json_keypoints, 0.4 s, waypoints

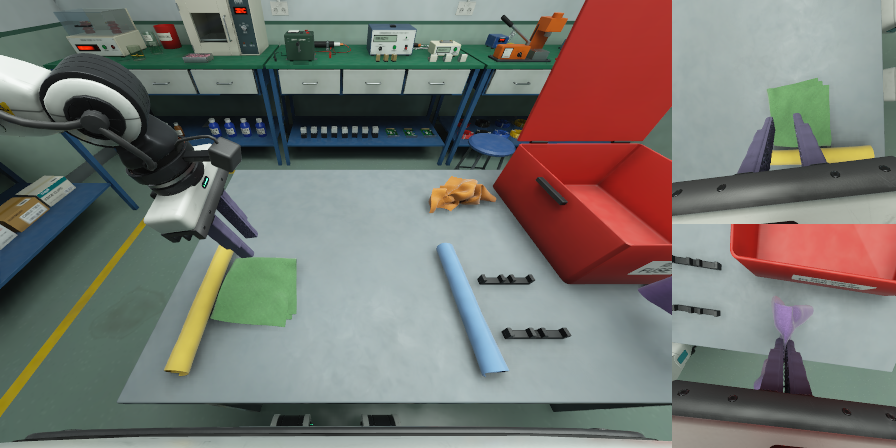R 279 -649 999, 4 1 -100, 0 -100 -1, 4. L 399 163 971, 14 -17 -98, -99 -2 -13, 30. Base. Head 0 48. Camera 149 0 1299, 67 0 -74, 0 -100 0
{"right": {"points": [274.6, -649.6, 1118.7, 279.1, -636.9, 998.8, 279.1, -660.4, 998.7]}, "left": {"points": [382.8, 183.7, 1087.6, 374.4, 162.3, 967.2, 423.9, 163.5, 973.9]}, "base": [0.0, 0.0, 0.000], "head": [-0.002, 0.839]}

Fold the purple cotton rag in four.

{"right": {"points": [269.9, -682.3, 1106.0, 275.8, -671.3, 986.2, 275.7, -693.5, 986.2]}, "left": {"points": [382.8, 183.7, 1087.3, 374.4, 162.4, 966.9, 423.9, 163.6, 973.6]}, "base": [-0.1, 0.0, 0.000]}
